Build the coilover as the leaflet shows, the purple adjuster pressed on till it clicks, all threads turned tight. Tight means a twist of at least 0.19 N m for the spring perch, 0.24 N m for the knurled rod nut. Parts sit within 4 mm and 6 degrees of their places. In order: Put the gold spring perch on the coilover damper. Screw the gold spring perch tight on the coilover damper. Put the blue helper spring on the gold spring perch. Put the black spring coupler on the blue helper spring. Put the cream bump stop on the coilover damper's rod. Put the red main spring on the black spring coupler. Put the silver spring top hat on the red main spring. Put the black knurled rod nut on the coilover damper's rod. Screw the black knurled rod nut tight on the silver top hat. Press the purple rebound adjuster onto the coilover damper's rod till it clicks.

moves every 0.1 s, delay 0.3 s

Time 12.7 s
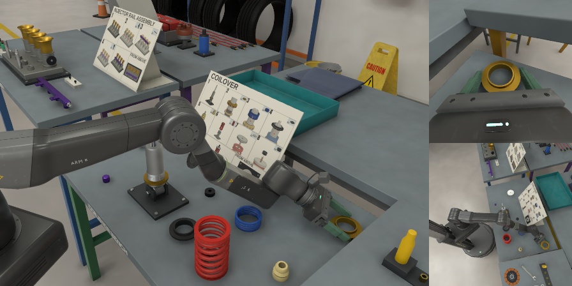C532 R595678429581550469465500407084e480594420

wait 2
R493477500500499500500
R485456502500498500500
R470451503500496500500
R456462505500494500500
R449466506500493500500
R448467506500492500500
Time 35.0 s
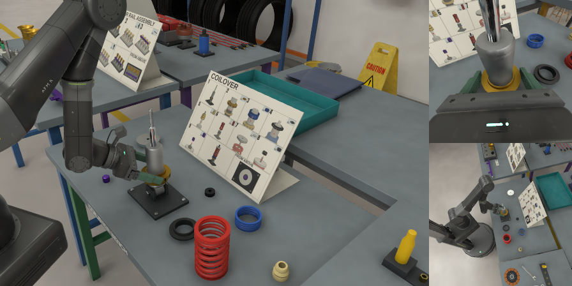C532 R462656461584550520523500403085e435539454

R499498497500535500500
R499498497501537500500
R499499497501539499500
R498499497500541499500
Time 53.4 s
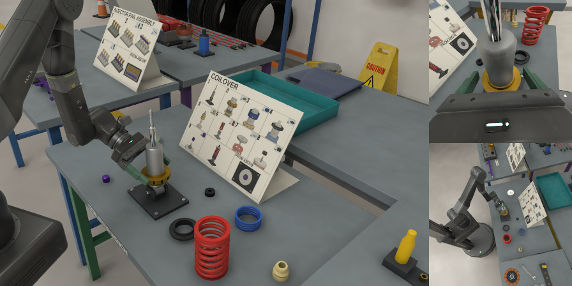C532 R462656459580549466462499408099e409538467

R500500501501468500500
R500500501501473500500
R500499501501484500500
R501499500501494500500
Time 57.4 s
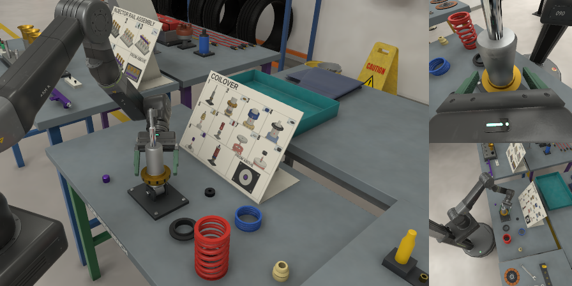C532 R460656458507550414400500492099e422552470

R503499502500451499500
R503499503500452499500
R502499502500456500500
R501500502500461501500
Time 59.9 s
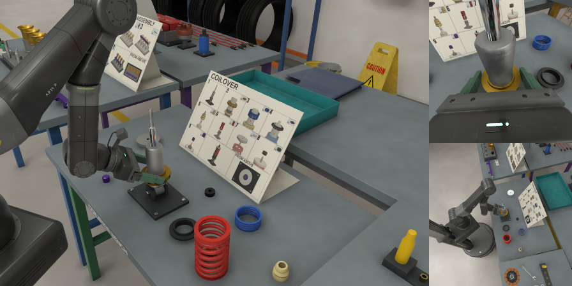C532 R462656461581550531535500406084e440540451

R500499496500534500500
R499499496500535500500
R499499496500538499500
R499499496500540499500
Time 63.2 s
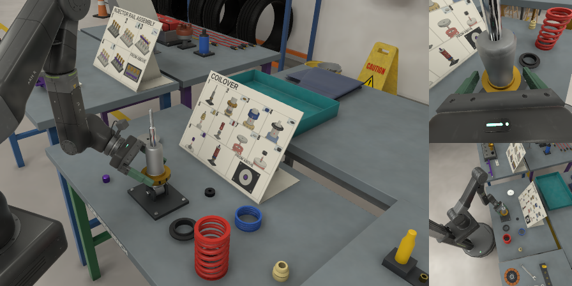C532 R462656460586549487485499401099e413537465

R500500501501476501500
R500499500501487500500
hold
hold
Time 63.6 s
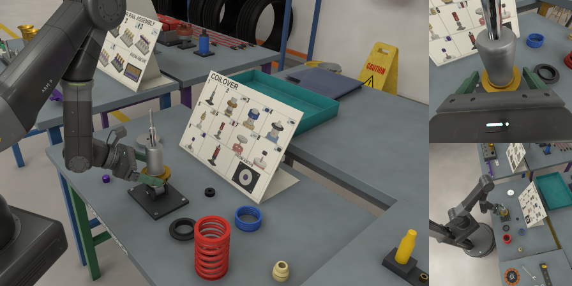C532 R462657461583550524528499404099e435539454

hold
R500499499500500500471
hold
hold
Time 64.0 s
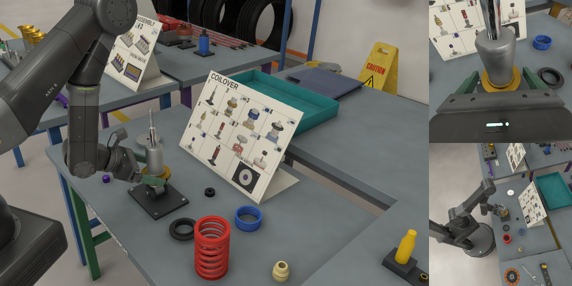C532 R462657461580550533539500408099e442540450

hold
hold
hold
R500499499500503499500
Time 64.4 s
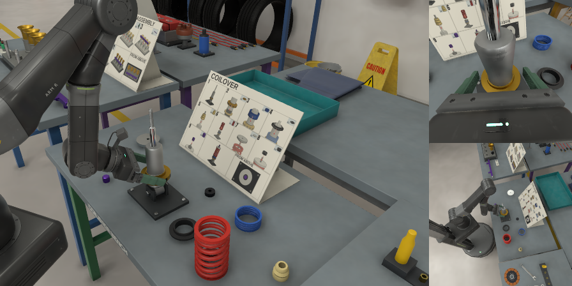C532 R462657461580550533539500408089e442540449

R501500498500511499500
R501500498500519500500
R501500497500527500500
R501499496500533500500
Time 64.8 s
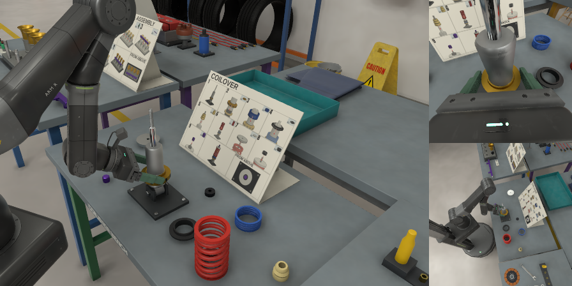C532 R462657461581550530535500406084e441540450

R500499496500535500500
R499499496500535500500
R499499497501536499500
R498499496501538499500
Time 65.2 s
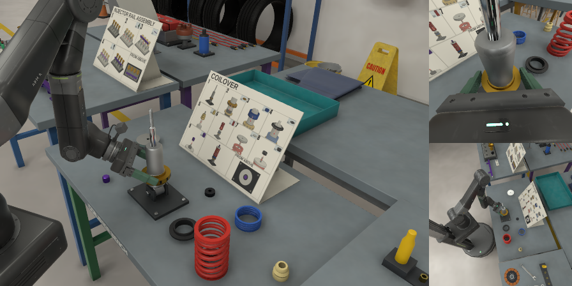C532 R462657460587550499499500400084e421537462

R498499496501540499500
R498499497501541499500
R497499497500541499500
R497500498500541499500
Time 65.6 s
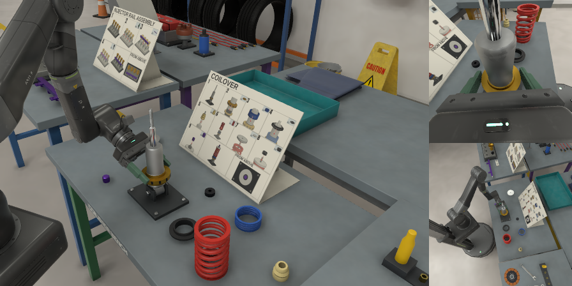C532 R462657459568550447438500421084e407539469

R498500498500537499500
R498500499500529499500
R499500499500518500500
R500500500500508500500
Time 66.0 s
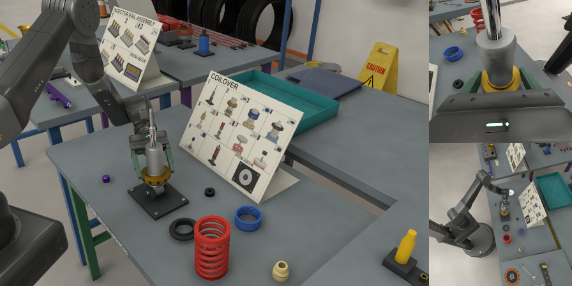C532 R460657458529550418406500466084e415548471

hold
hold
R500500500500500499515
hold
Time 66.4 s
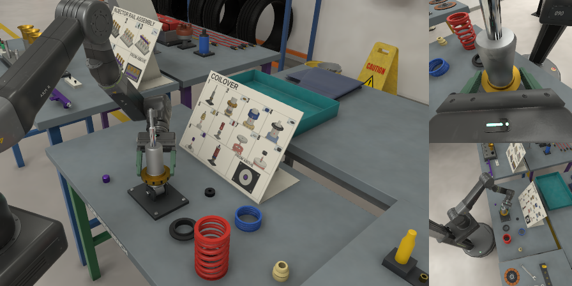C532 R460657458503550413400500496084e422552470

hold
hold
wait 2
R500498499500495500500
R501499499500485500500
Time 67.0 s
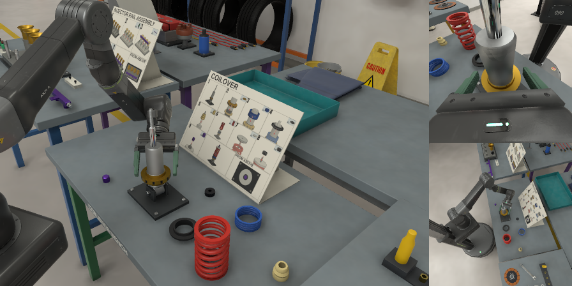C532 R460657458504550413400500496099e422552470

R502499499500473500500
R503499500500460500500
R503498502501452499500
R503499503500451500500
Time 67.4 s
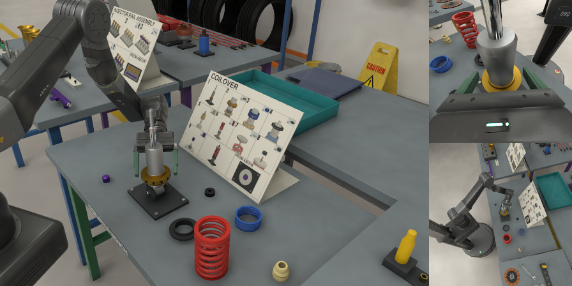C532 R460657458513550414401500486099e420551470

R502499503500453500500
R502500502500458500500
R501500502500462501500
R501500502500464501500
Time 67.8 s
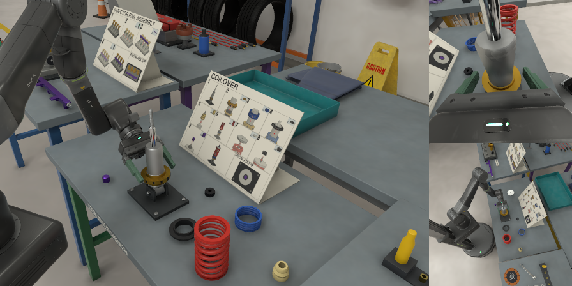C532 R462656459563549440431500428099e408542470

R501500502501465500500
R501501502501465500500
R500501502501467501500
R500499502501471501500
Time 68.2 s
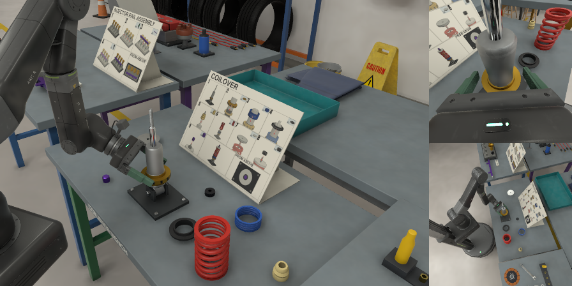C532 R462656460586549486484499401099e414537465

R500499501501481500500
R500499500501492500500
hold
hold
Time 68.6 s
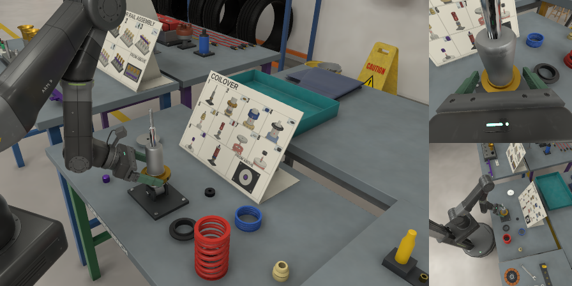C532 R462657461582550527532499405099e438539453

R500499499500500499471
hold
hold
hold
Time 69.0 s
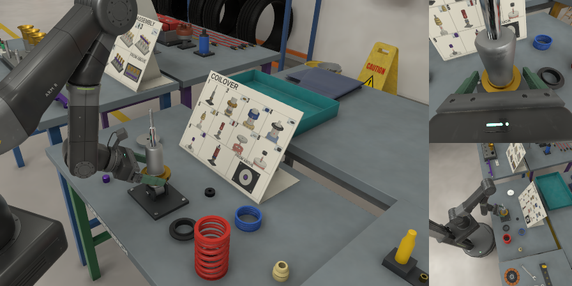C532 R462657461580550533539500408099e442540449

hold
hold
hold
R500499499500505500500
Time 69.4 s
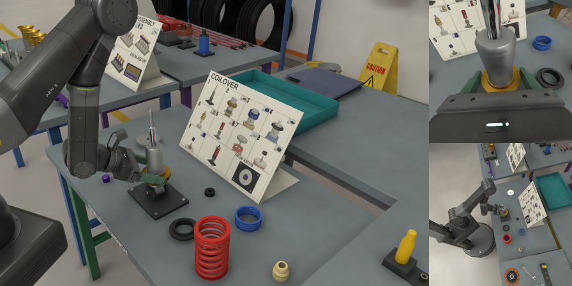C532 R462657461580550533539500408084e442540450

R500499498500513500500
R501499497500522500500
R501499497500529500500
R501499496500533499500
R500499496500534499500
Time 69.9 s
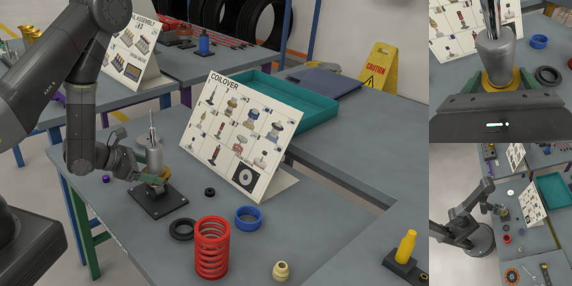C532 R462657461583550526530500405084e437540454

R499499496501535500500
R499499496501536500500
R498499496501537500500
R498499496501537499500
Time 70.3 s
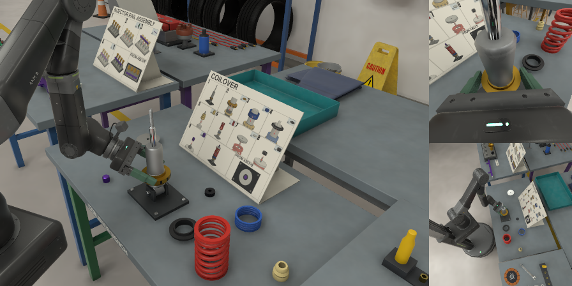C532 R462657460585550484482499402084e414537465

R498499497501534499500
R498500497501529500500
R498500498501525499500
R498499498500524499500
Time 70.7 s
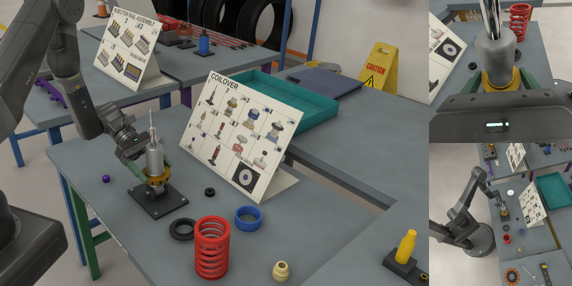C532 R462657459567550445437499422084e408541470

R498499498500524499500
R498499499501525500500
R498500498501524500500
R499500498500520500500
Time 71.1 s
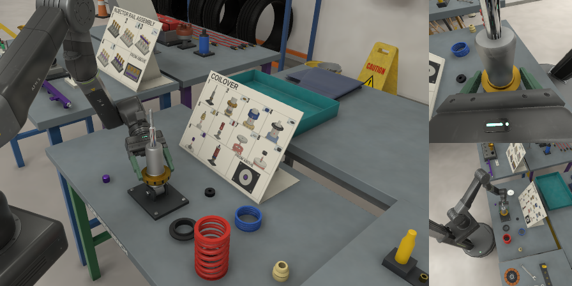C532 R461657458537550422410500457085e413546471

R499500498500515499500
R499499498500509499500
hold
hold
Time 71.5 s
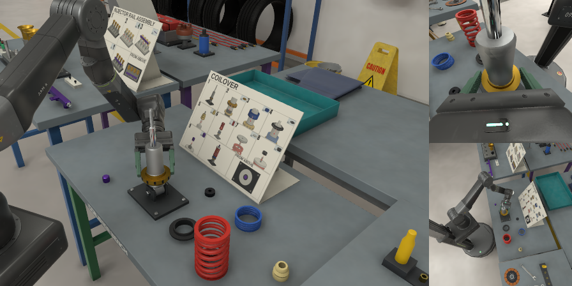C532 R460657458510550414401499488084e420551470

R500499499500504500525
hold
hold
hold
hold
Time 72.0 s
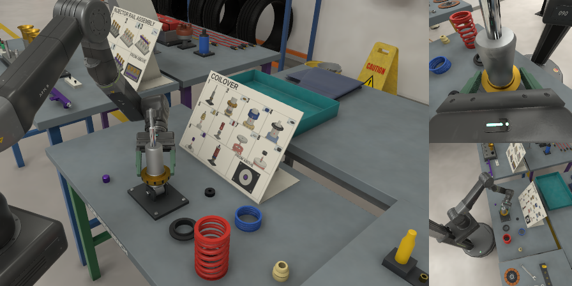C532 R460657458507550414400500492084e421551470

hold
hold
R499500499
hold
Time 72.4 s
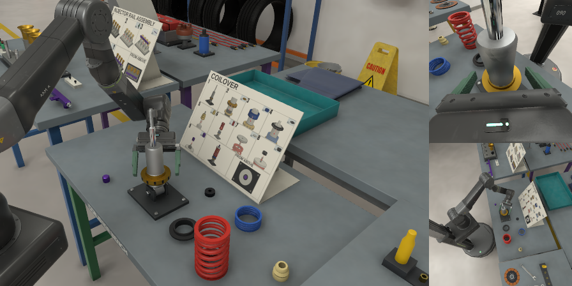C532 R460657458505550414400500495110e422552470

hold
R501476499500486500500
R502452500500472500500
R500443501500467499500
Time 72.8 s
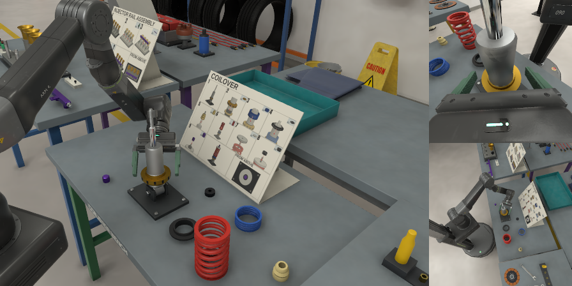C532 R460657458504550414400500495110e422552470

R500445502500467499500
R500445503500466500500
R499445503500466500500
R497446503500467500500
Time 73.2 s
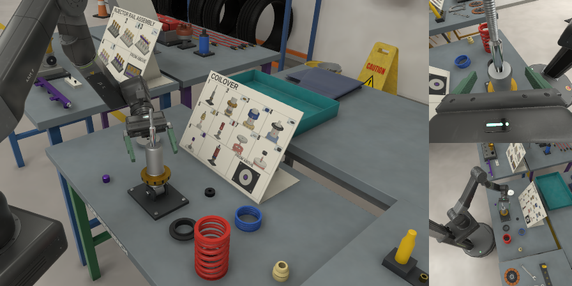C532 R461638458537550422410500457110e412535464

R497446502500467500500
R499447499500467500500
R504453493500468500500
R521476480500476501500
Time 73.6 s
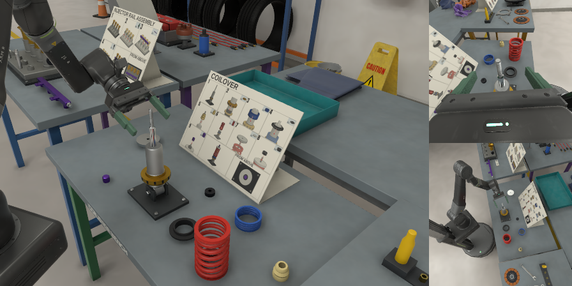C532 R460617460568550446438500422110e398511446

R537501468500485502500
R545516464501491502500
R546520464501494502500
R545526467500495502500
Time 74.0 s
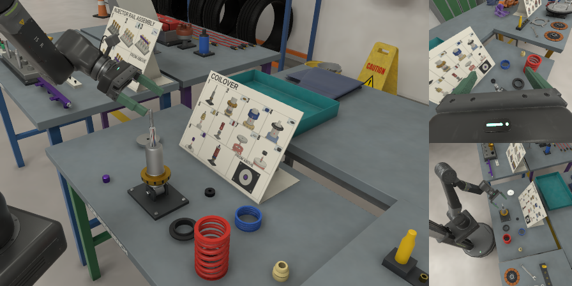C532 R466599454584551483481500402110e393495419

R544533471500495502500
R542540478501496502500
R539545484501497502500
R536549490500497501500
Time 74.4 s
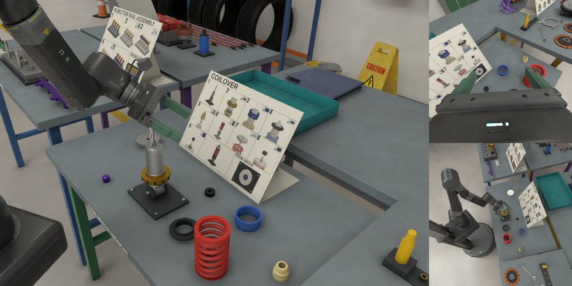C532 R485609439584554492491499400110e409496412

R533551495500497500500
R531553499501498501500
R528554501
R526555503500499500500
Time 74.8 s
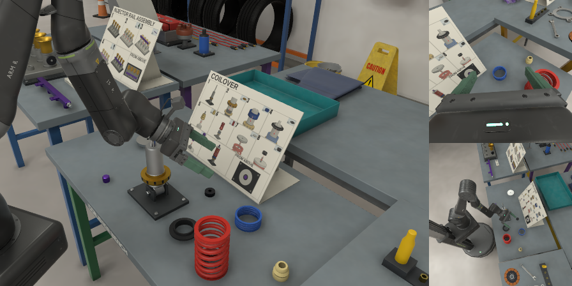C532 R502630433583556496496499400110e435508412

R524553505
R519543505500499500500
R512530504
R505515502
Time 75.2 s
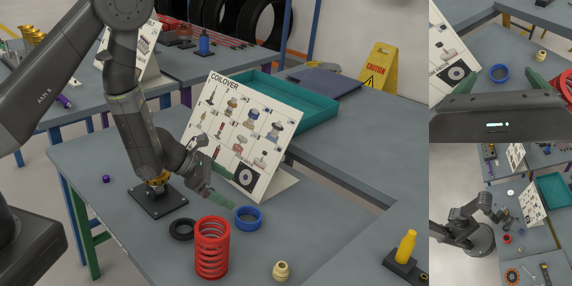C532 R514651434582557498498500400110e457529416

hold
hold
hold
hold
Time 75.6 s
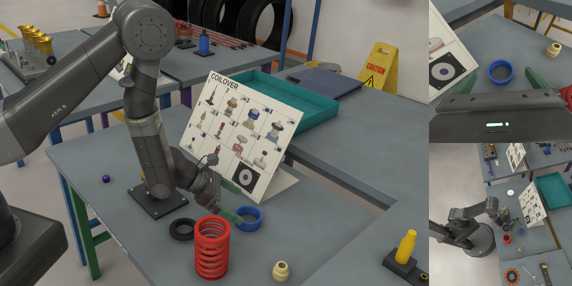C532 R520666435582557499498500400110e466543418

hold
hold
R498499500
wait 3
R507507500500500500494
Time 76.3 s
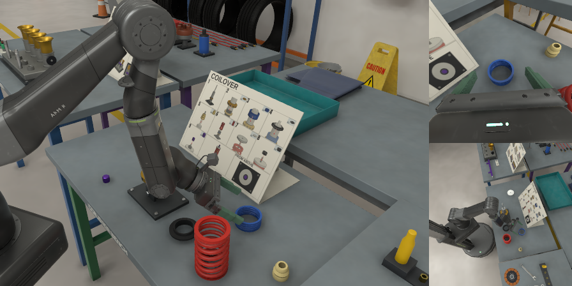C532 R520666435582557499498500400110e466542418

R514515500
R517519499
R515518499
R510515500
R505511500
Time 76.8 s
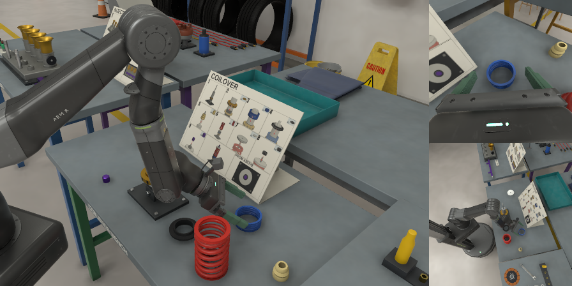C532 R524670436582558498498500400103e468546418

R502506500
hold
hold
hold
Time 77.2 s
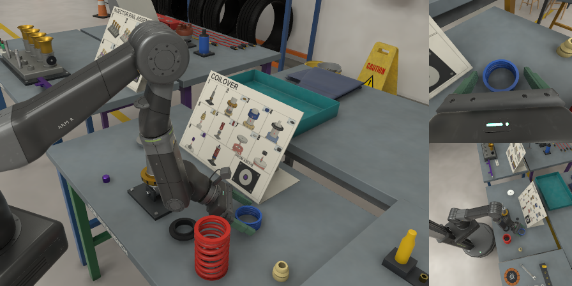C532 R529677435582557498498500400104e472553418

R499499499500500500460
R499499499500500500460
R499499500500500500460
R499499500
R499499500500500500460
R499499499500500500460
R499499499500500500490
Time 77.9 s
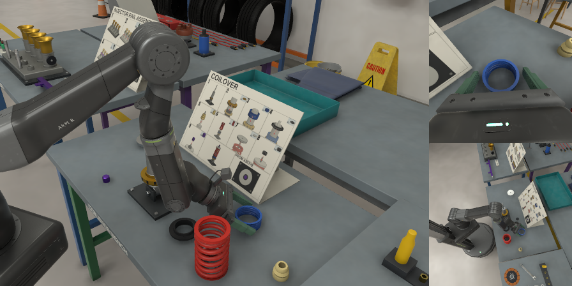C532 R529677435582558499498500400098e472554418

R499499499500500500490
R499499500500500500490
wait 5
R497477499
R493455499
R485445498
R478447497
